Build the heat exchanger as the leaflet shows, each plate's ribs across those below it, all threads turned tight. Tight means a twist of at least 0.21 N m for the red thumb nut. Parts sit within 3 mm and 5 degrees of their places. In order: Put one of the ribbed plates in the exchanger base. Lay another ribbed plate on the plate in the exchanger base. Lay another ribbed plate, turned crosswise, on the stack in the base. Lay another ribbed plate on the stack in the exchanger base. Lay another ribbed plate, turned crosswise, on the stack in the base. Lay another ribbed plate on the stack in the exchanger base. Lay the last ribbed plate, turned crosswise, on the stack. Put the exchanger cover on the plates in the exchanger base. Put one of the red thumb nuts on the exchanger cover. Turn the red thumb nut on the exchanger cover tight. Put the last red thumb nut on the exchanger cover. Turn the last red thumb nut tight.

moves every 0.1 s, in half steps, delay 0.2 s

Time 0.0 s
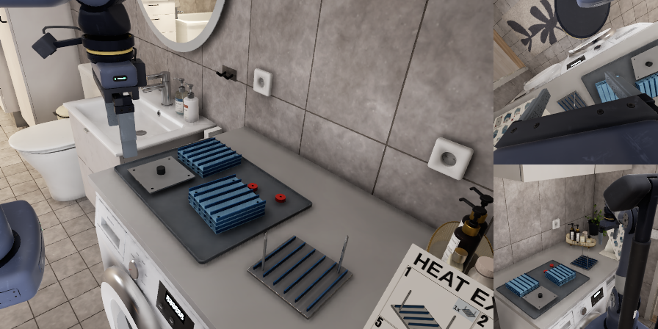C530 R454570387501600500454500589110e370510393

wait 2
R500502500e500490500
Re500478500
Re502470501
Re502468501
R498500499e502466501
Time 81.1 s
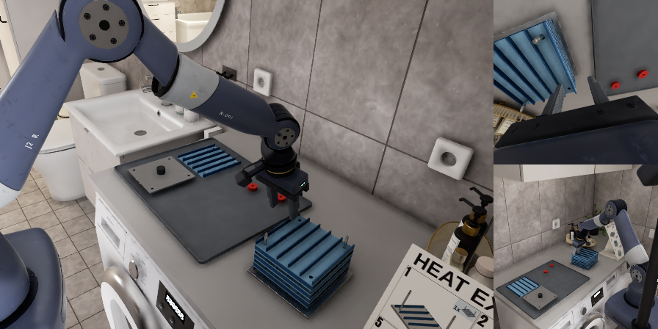C530 R530627418519597518431500572048e455523379

R451508590
R451508591500502500500
R451506591500504500500
R453504590
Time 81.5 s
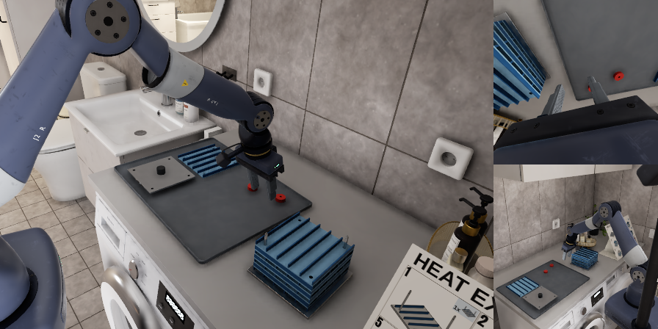C530 R518629440519597517432500573048e450524389

R451506591502502501500
R451506590
R451506590500502500500
R454508588501502498500
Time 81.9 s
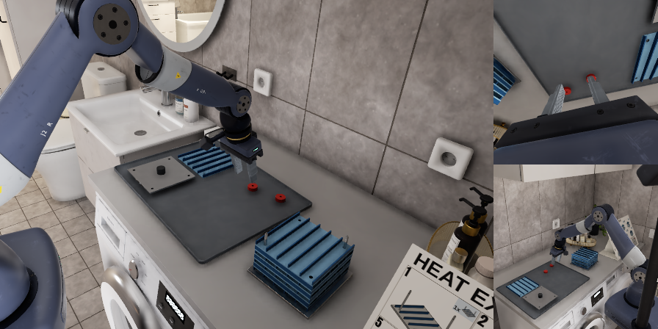C530 R507630461519597517434500575048e446527400

R453508590
R451510590502502501500
R452514588
R453518590500502500500
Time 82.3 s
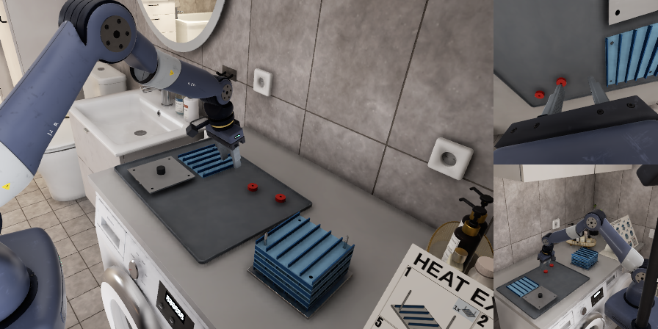C530 R497632481520597517435500576048e442533411

R454522588
R456528583502502501500
R457530579
R465528567
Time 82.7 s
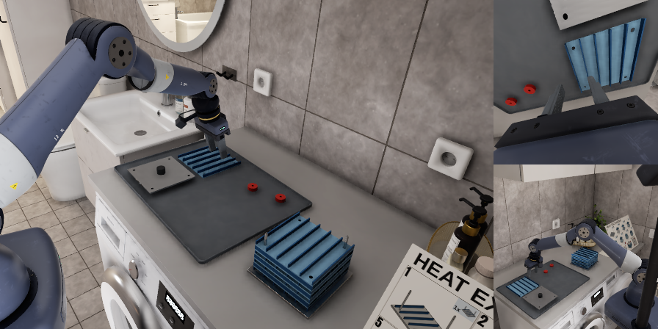C530 R488636498520597516436500577048e438544423

R475520547501500498500
R483512528
R492504512
R497498501502500501500
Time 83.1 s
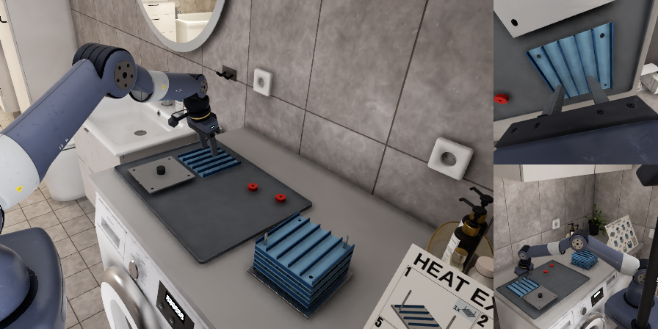C530 R480643514520597516437501577048e434557432

hold
hold
hold
hold
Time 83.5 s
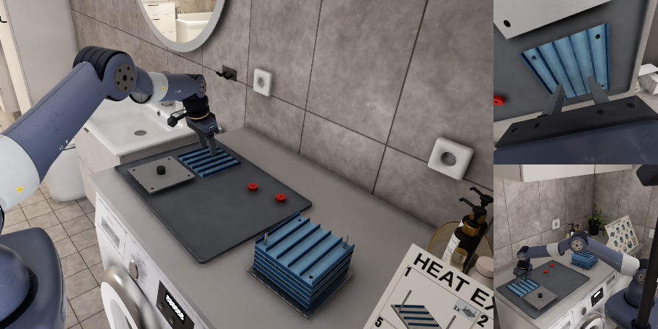C530 R479643515520597517437500577048e434558433

R501498496
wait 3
R499510497
R499522497
R501526498
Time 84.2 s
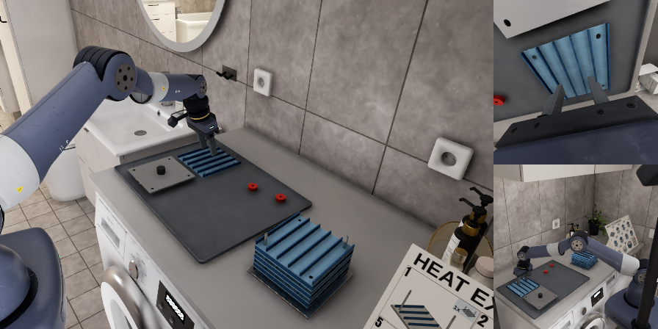C530 R479643515520597517437500577048e434558433

R501524498
R499522497
R499516497
R499506497
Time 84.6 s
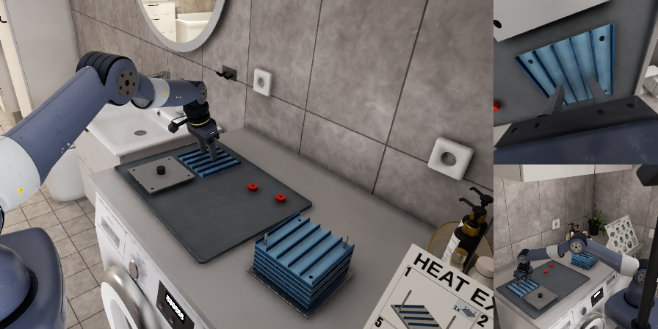C530 R479648515520597516437500577048e435561434

hold
R499498497
hold
R501498498500500500460
R501498498500500500460
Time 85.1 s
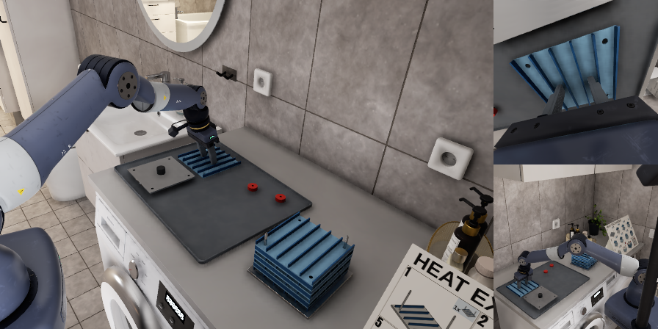C530 R479651515520597517437500577048e435563434

R499498497500500500460
R499496497500500500467
R499494497
R499482496
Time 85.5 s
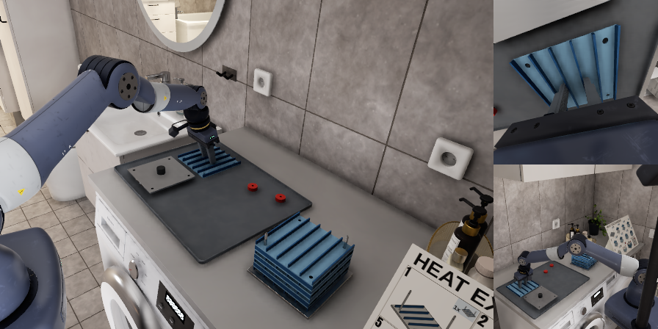C530 R480652515520597516437500577032e435563434

R503466490
R516454467501504498500
R529454442500508500500
R539456422500516500500
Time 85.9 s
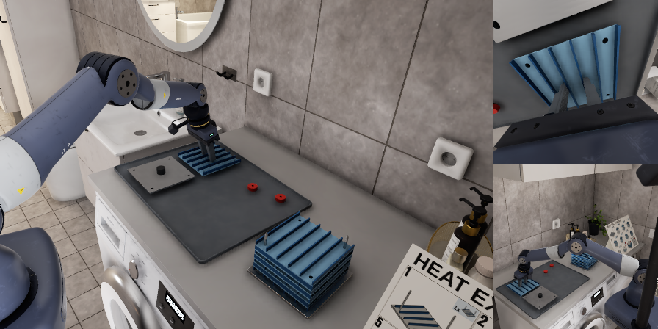C530 R480648515520597516437500577032e435560433

R544464411500526500500
R546470407500534500500
R544472407500536500500
R543474409500536500500
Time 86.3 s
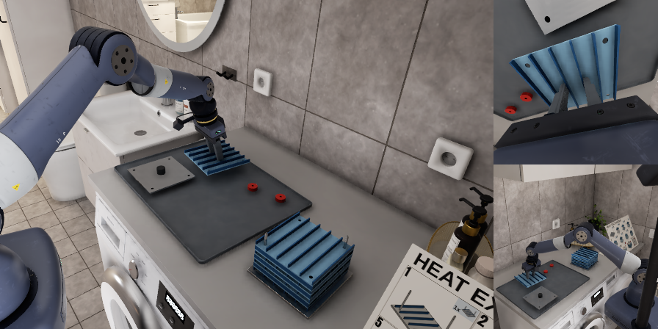C530 R488640500522596514447500585032e438546425

R544474411498536499500
R544474411498536499500
R543472409500538500500
R544472407500538500500
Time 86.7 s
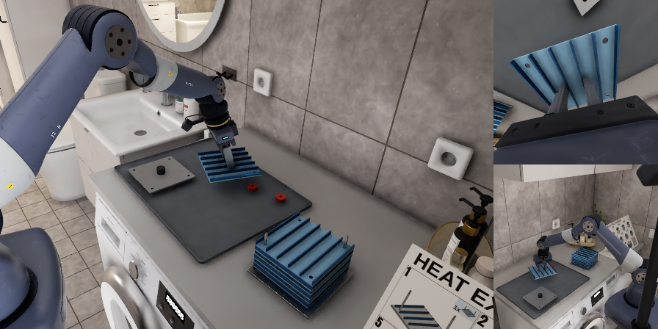C530 R498634480525597508472500596032e441536415

R543474409500536500500
R542474411500536500500
R544472411498536499500
R542474411498536499500
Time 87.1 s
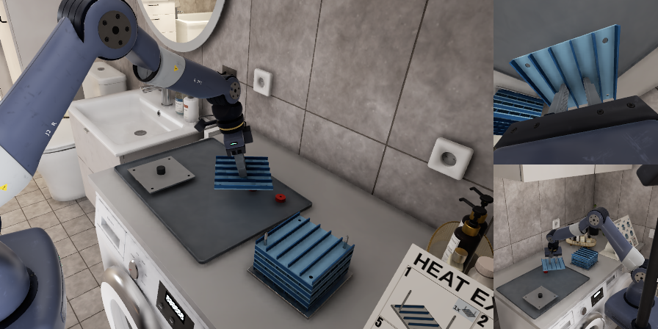C530 R507630463526597502496499600032e444530406

R543474409500536500500
R543474409500538500500
R542476411500536500500
R542480411500536500500
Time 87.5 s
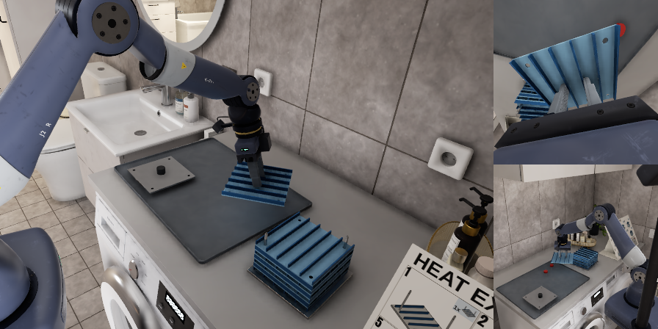C530 R518624441525597493527500596032e447526397

R543484409498536499500
R544490407498538499500
R543496409500536500500
R543502409500528500500
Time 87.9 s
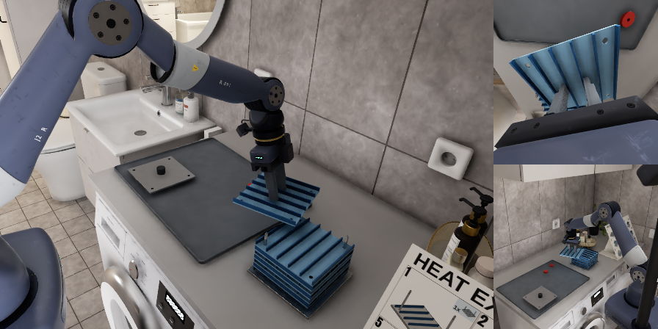C530 R526620424522597488550500587032e452524389

R538504418501520498500
R528504437499512497500
R519502460
R509502478
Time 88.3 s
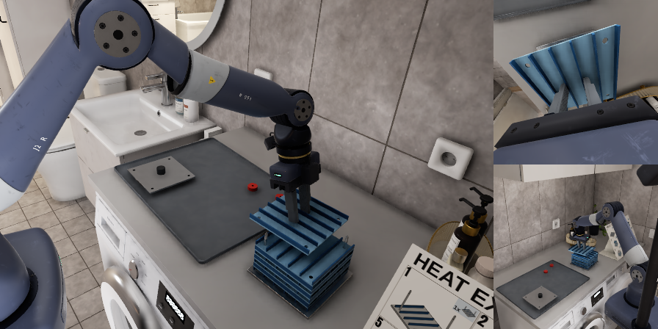C530 R537620402518597483570500571032e457526382

R502500492500500500500
R498498499
hold
hold
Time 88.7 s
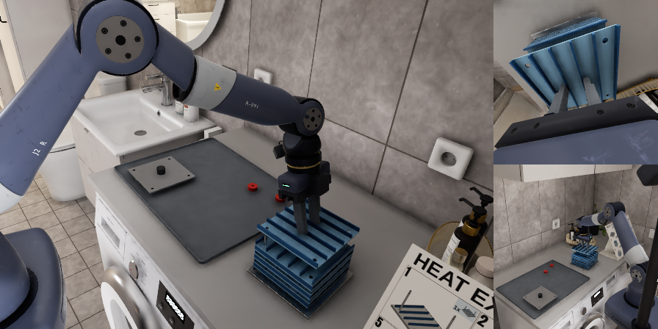C530 R540621397518597481571500570032e459527379

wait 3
R496498501
hold
R498496499
hold
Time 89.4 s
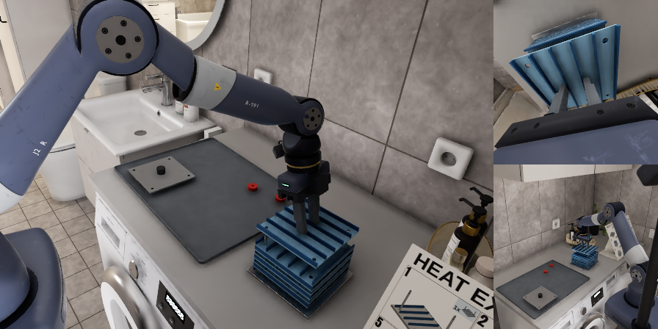C530 R540621397518597481571500570032e459527380

R499502497
R501508496
R501512496
R499514497
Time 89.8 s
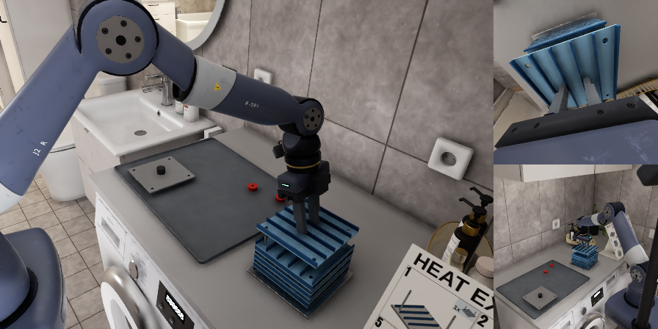C530 R540622397518597481571500570032e459527380

R499516497
R499518497
R499522497
R499528497
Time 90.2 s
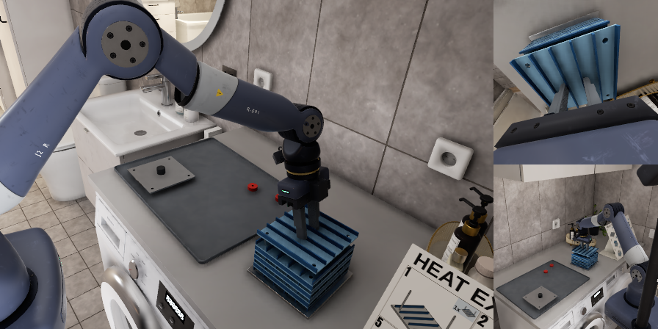C530 R540625397519596482571499570032e460528380

R499518497
R499514497
hold
hold
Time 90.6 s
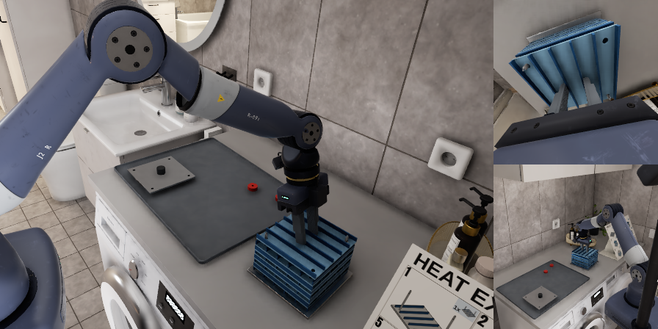C530 R540628397518597482571500570032e462530380

R499506497
R499500497
R499492497
R499488497
R499488497
hold
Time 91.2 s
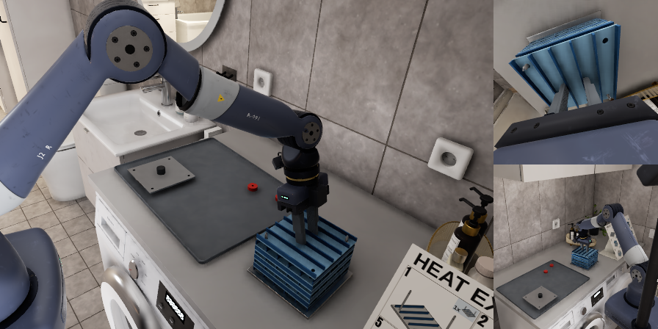C530 R540628397518597482571500570032e461530380

hold
hold
R498498499
R496498501
hold
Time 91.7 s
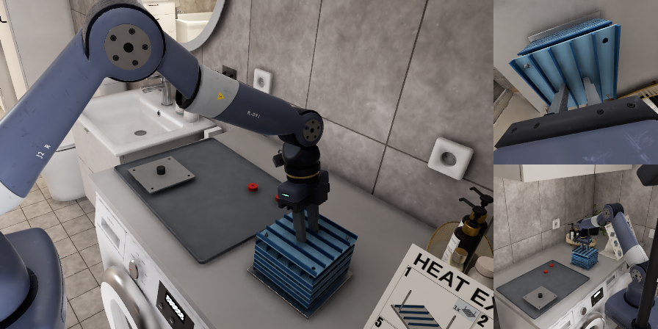C530 R540627397518597482571500570032e461529380

R498500499
R498506499
R499512497
R499512497
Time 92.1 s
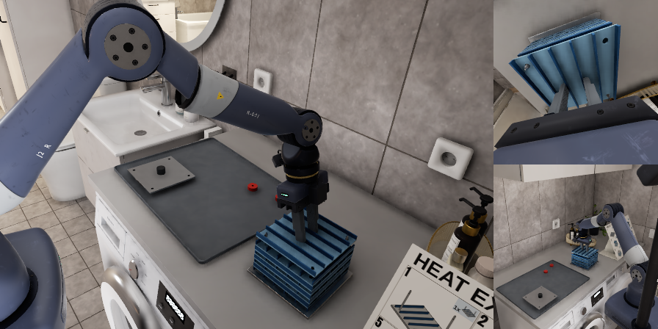C530 R540627397518597481571500570032e461529380

R499510496
R499506497
hold
hold
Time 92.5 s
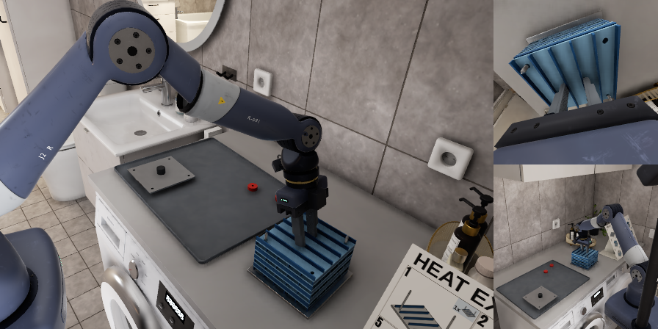C530 R540630397518597481571500570032e462530381

R499500497502500501516
hold
R499498497500500500500
hold
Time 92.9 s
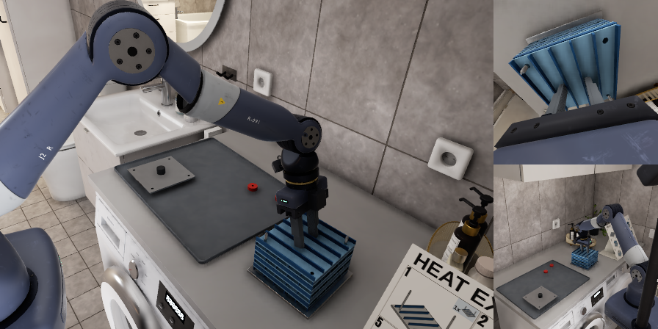C530 R540630397518597482571500570042e462530381

R498488499
R498472499
R489464509
R471466525
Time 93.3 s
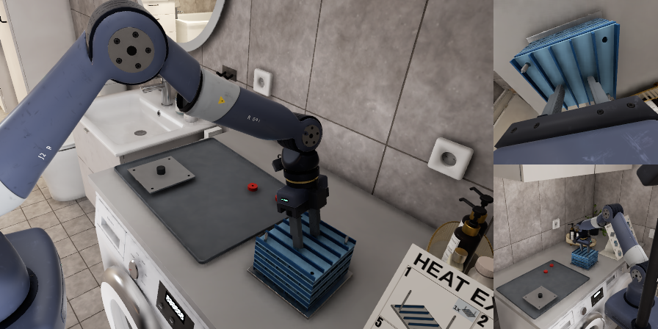C530 R540629397518597482571500570048e462530380

R450476545
R433490561503502503500
R423500572505502504500
R417504577505502504500
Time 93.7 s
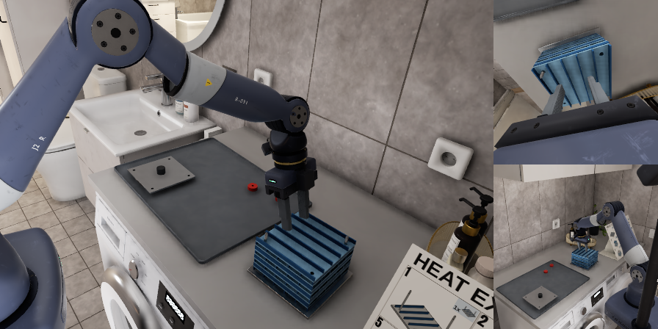C530 R533623404518597482571500570048e456525382

R416506576505502506500
R416508574506504506500
R421506574507504504500
R421506574506502506500
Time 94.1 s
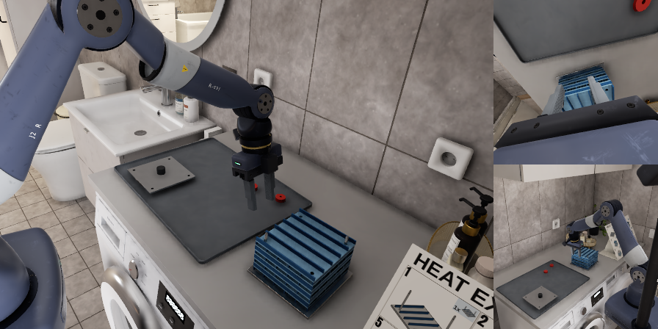C530 R515624421514598485573500569048e448522388

R418506575506502506500
R419506573505502506500
R417506577506502506500
R419508578507504504500
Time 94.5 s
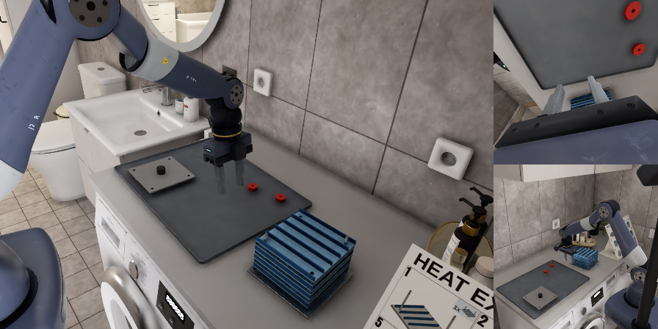C530 R497626438511599489574499567048e441520395

R417508577507504504500
R419508573506502506500
R421510574506502506500
R421514574506502506500
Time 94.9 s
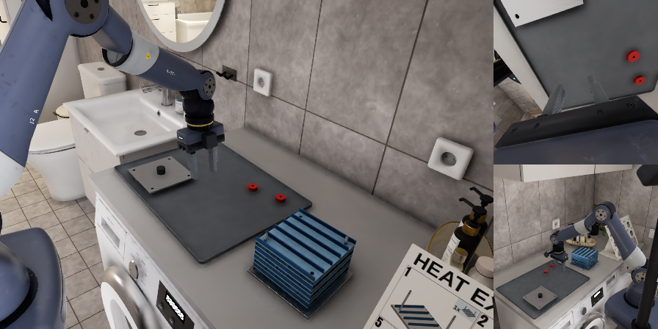C530 R479628455507600493576499565048e434521402

R421518574506502506500
R421524572506502506500
R426528571505502504500
R432532565505502504500
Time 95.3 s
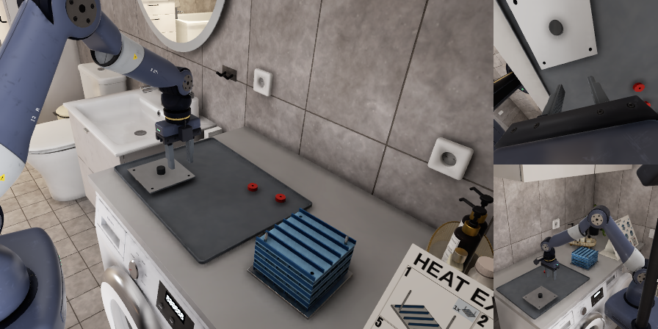C530 R461631472502600497577500564048e428524411

R442530553
R459520538
R477510520
R489504507
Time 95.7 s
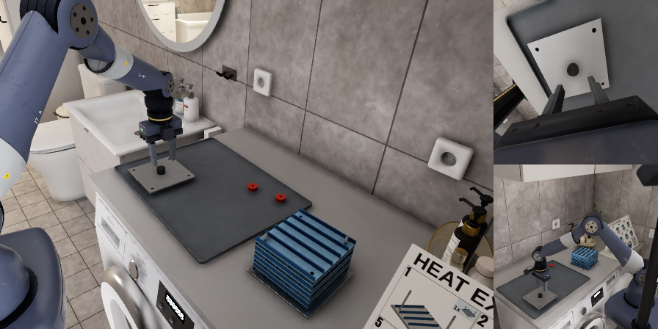C530 R447638485500600500577500563048e423531420

hold
hold
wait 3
R501498496
hold
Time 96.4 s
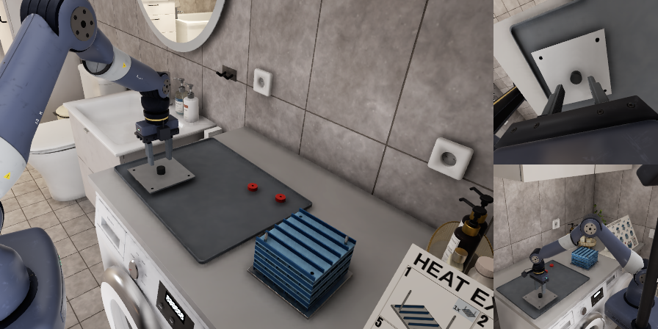C530 R445639487500600500577500563048e422532422

R501498496
hold
hold
R498514499500502500500
R497528503
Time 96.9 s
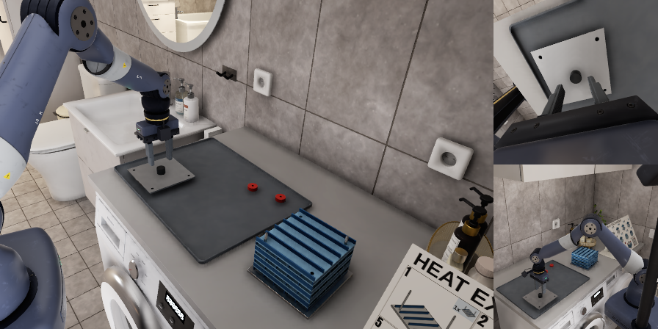C530 R446639487500600500577500563048e422532422

R499532504
R500528500
R499524497
R499520497
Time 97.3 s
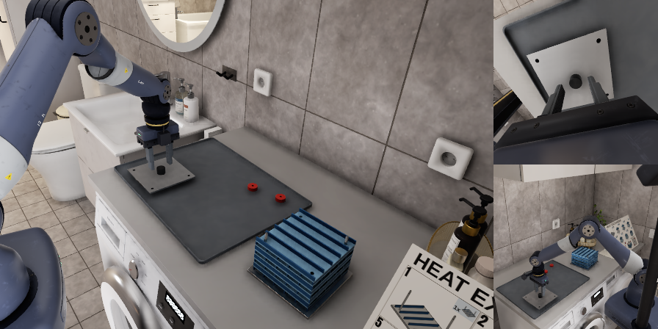C530 R445644488500600500578500563048e423535424

R499512497
hold
hold
hold
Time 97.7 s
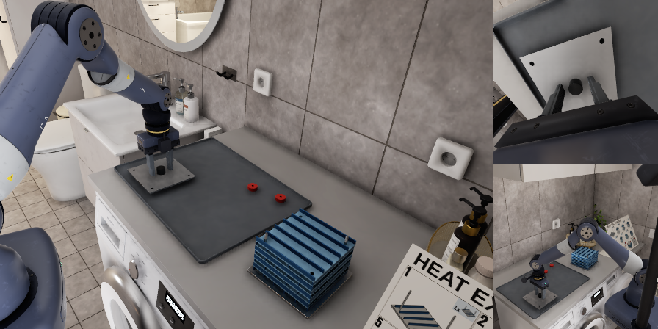C530 R445649488500600500578500563048e423538426

R501498498500500500460
R501498498500500500460
R501498498500500500460
R499498497500500500464
hold
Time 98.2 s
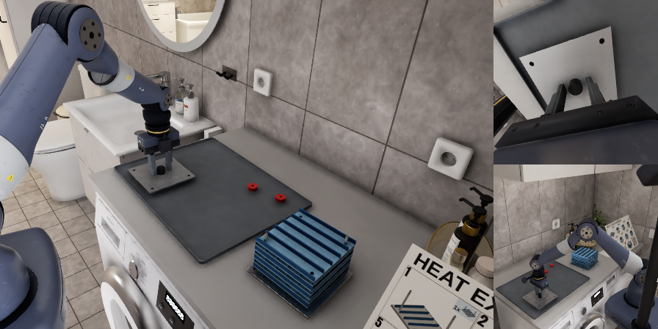C530 R445649488500600500578500563035e423538426

hold
R501488496
R501470496
R514450483
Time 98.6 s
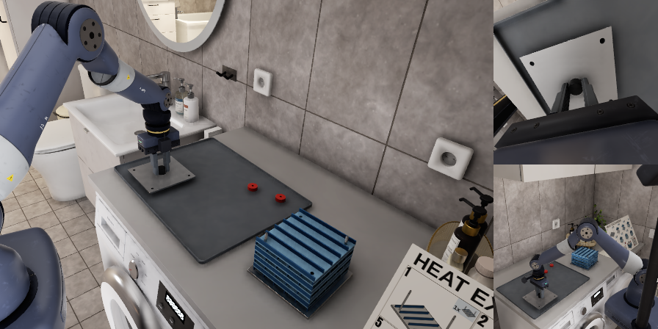C530 R445649488500600500578500563025e423538426

R533436462
R554438441
R564448430500498500500
R567458425
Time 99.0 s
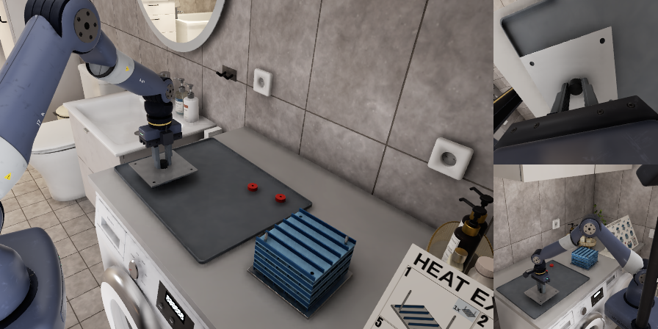C530 R449640484500600500578500563025e424532420

R570462423500498500500
R573466420500498500500
R573470420500498500500
R573474420500498500500
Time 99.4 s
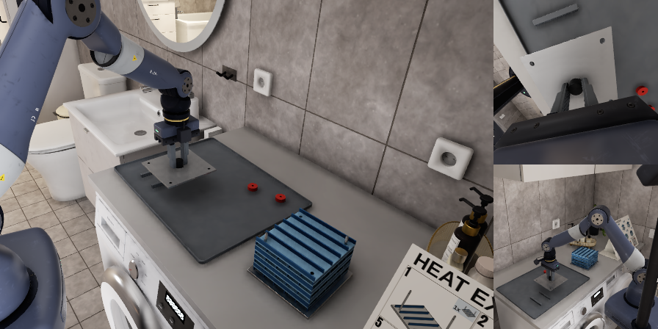C530 R464630469500600500577500564025e429523409

R575478421500496500500
R576480419
R577480419500498500500
R578480424
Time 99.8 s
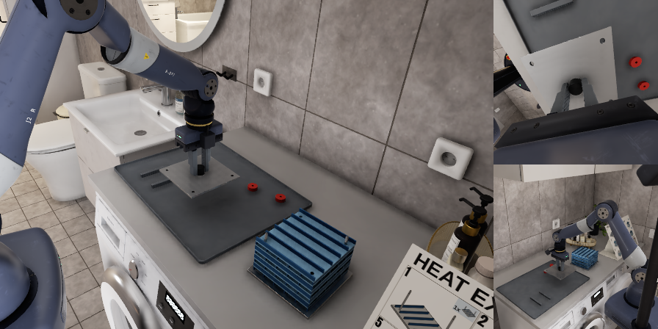C530 R480625452500600500576500566025e435519399

R579482426498498499500
R579484426498496499500
R582484425
R581488427501498498500
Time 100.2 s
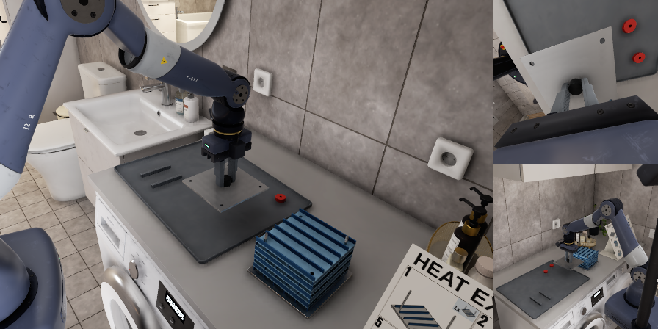C530 R498622435499600500575500567025e442518390

R579492426501498498500
R580494424500498500500
R578498426500498500500
R575502427
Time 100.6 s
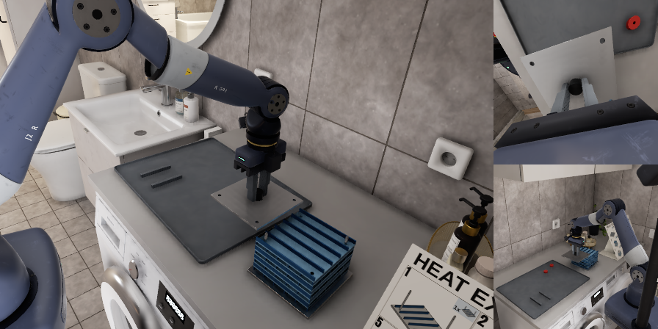C530 R516620419500600500573500568025e451521383

R573502428501498498500
R560502441
R543502457
R522502476
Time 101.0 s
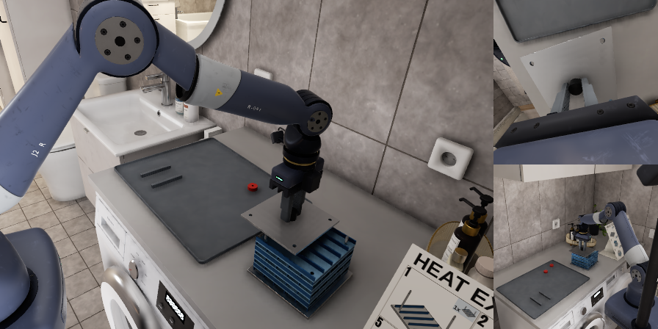C530 R533620403500600500572500570025e461528377

R507498490
R501496498
R498496499
hold
